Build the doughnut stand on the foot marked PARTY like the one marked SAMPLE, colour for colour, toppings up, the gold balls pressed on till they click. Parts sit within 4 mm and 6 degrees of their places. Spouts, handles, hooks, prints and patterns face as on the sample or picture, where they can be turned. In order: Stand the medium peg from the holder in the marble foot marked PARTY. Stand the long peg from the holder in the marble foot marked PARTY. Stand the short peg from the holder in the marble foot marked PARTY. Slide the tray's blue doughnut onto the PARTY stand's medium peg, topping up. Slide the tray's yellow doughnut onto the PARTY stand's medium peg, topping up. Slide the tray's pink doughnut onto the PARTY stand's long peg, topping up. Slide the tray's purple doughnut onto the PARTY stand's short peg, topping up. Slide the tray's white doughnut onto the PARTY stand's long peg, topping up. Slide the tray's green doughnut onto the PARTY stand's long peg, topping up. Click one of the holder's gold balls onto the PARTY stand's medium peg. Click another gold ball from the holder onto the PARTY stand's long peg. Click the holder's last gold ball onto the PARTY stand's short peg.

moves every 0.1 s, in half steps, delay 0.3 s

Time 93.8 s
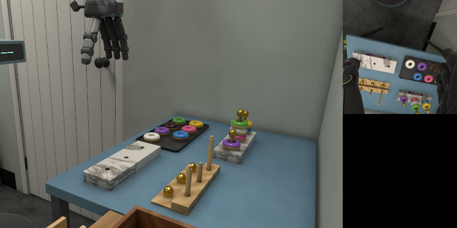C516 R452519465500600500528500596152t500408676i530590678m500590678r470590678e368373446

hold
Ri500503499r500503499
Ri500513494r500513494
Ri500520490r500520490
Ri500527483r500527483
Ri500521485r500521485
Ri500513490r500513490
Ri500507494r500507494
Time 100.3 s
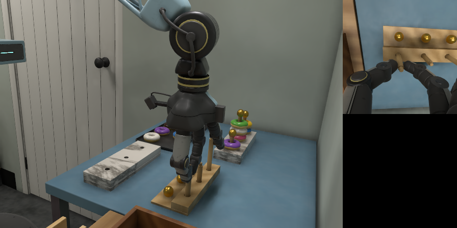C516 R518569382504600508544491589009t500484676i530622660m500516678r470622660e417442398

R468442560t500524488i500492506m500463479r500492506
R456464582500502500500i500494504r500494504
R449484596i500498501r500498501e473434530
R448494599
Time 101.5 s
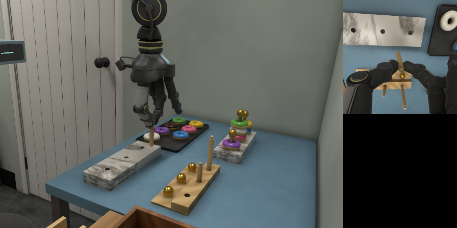C516 R493556429504600507544492589005t500486675i530603673m500515677r470603673e406408417

R494514510
hold
hold
hold
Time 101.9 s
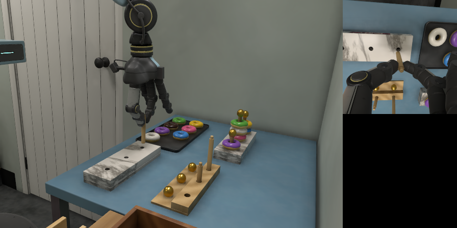C516 R487560440504600507544492589005t500486675i530603673m500515677r470603673e406405423

hold
R496508501502500499500
R495514503
R496518501502500501500
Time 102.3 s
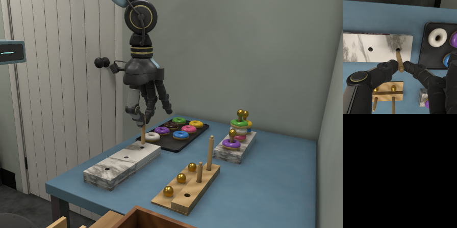C516 R487560440504600508544491589005t500486675i530603673m500515677r470603673e407406423

R498516501
R500516500
R498514501
hold
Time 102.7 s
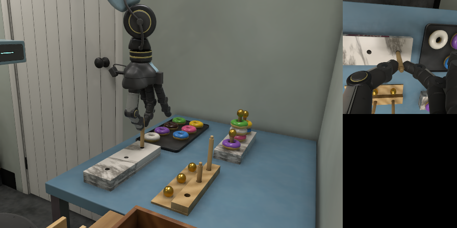C516 R486563440503600509544490589005t500486675i530603673m500515677r470603673e408407422

hold
R500504500
hold
R500506500
R500512500
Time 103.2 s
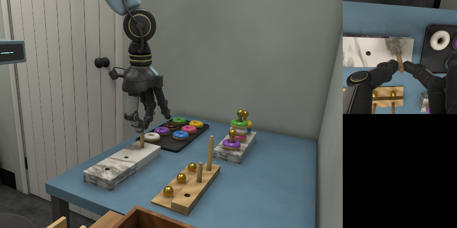C516 R486565440503600509544490589005t500486675i530603673m500515677r470603673e409409422

R500518500
R500522500
R498524501
R498522501
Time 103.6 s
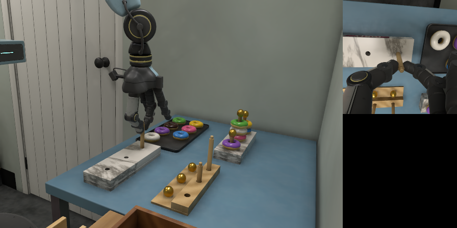C516 R486565440504600509544490589005t500486675i530603673m500515677r470603673e409409421

R498518501
hold
R500510500500500500500
hold
